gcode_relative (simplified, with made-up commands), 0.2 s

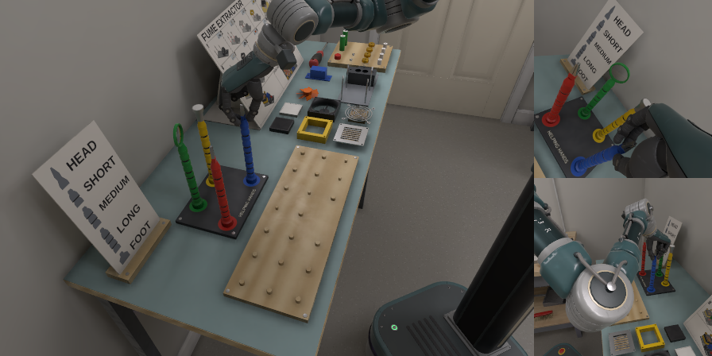R 467 -363 1017, 0 -1 -100, 95 -32 1, 11, tips 13 36 124, 24 62 125, 6 62 126, -10 43 56, -22 42 51. Base. Camera 639 293 1487, -22 -69 -69, -93 36 -7

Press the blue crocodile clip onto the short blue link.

G91 G1 X-0.3 Y0.1 Z34.7 A0.0 B0.0 C0.0 S19.0
M100 (thumb) 1.0 -5.6 0.7
M100 (index) 0.0 3.8 -0.1
M100 (middle) -0.1 4.8 0.1
M100 (ring) 0.4 -0.6 1.5
